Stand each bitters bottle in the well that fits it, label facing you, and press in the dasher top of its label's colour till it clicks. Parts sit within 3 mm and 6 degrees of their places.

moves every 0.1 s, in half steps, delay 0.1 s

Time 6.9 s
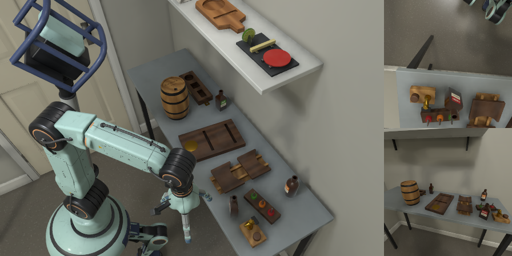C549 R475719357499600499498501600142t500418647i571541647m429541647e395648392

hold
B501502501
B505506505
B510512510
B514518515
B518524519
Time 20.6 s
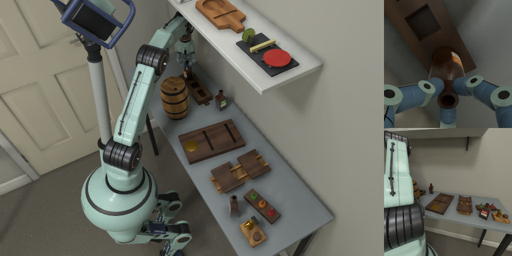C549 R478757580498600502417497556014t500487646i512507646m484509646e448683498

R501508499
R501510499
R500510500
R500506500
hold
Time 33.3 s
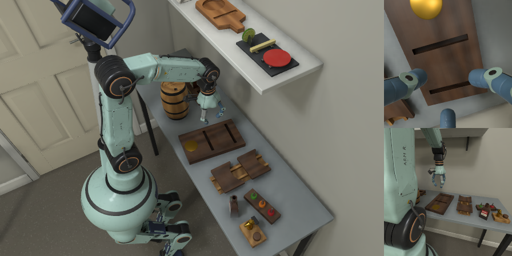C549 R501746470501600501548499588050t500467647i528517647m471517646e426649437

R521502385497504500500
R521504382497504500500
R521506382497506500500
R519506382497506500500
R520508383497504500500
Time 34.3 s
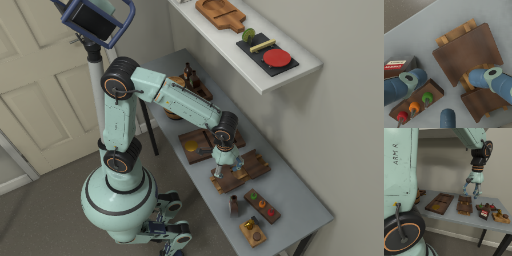C549 R511750406500600501556499583050t500467647i528517647m471517646e438651434

R523518407
R518516434
R513510461
R506504483
hold
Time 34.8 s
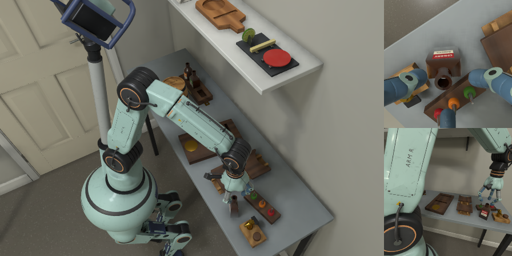C549 R515754388500600501557500582050t500467647i528517647m471517646e447654428

hold
R500508500t500506500i496497500m504498500
R499518499
R499528499t500506500i496497500m504498500
R499530499t500506500i495497500m504498500
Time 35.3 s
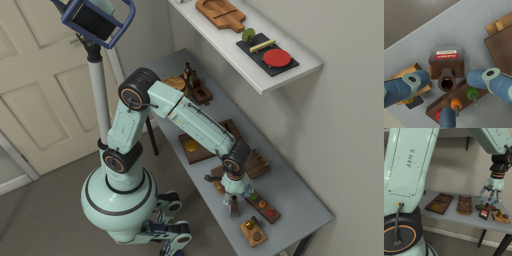C549 R515756388500600500557500582042t500472647i525514647m474515646e448655427

R500526500t500506500m504498500
R500518500t500506500i495498500m504498500
R500508500t500506500i495497500m504498500
Rt500506500i495497500m504498500
Rt500506500i495497500m504497500
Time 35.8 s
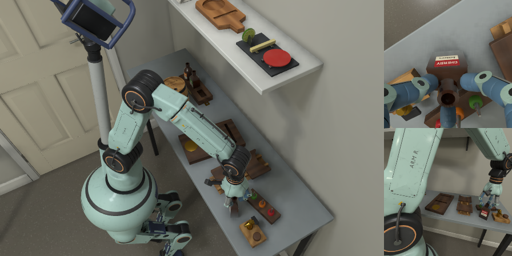C549 R515761388500600500557500582027t500481647i519511647m480512646e450656427

Rt500506500i495497500m504497500
Rt500500499i495497500m504497500
Ri499499500m504498500
Rt500509496i491495495m508496496
Rt500518492i482491489m516491490
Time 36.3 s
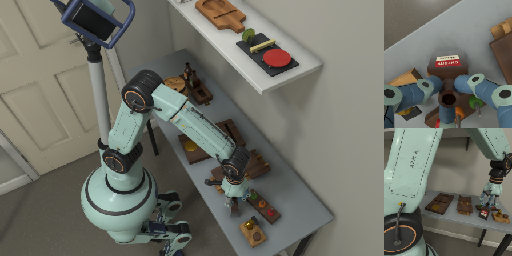C549 R515761388500600500557500582019t500484647i515508648m484509647e450656427

Rt500520490i479489486m519489487
Rt500517491i479488486m519489488
Ri479486486
hold
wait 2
R500480503t500517491i478486485m520489488
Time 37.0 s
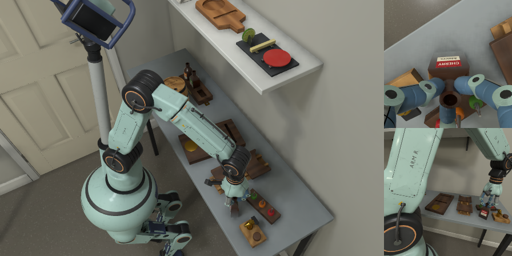C549 R515761388500600500557500582015t500487646i514508647m485508646e450656427

R497462511i478485484m521489487
R493452539500498500500t500518491
R490450572500494500500t500519490i477484483m522488486
R488454599500492500500
R485462610500490500500
